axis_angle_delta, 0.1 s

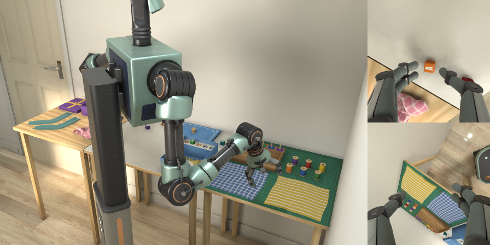R 433 -268 1050, 42 0 -91, -85 34 -40, 92, tips 0 -55 146, 12 54 147, -12 54 147. L 60 714 847, 9 17 -98, -46 -87 -19, 41, tips 0 30 145, 12 -28 146, -12 -28 146. Base. Camera -313 -1114 1819, 38 81 -44, 91 -42 0

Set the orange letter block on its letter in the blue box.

right position: 0.0 0.0 0.0; gripper: 9.2; thumb: 0.0 0.0 0.0; index: 0.0 0.0 0.0; middle: 0.0 0.0 0.0
left position: -0.1 0.1 -1.1; rotation: 0.14 0.27 0.95 0.1; gripper: 4.1; thumb: 0.0 0.0 0.0; index: 0.0 0.0 0.0; middle: 0.0 0.0 0.0
base: 0.0 0.0 0.0
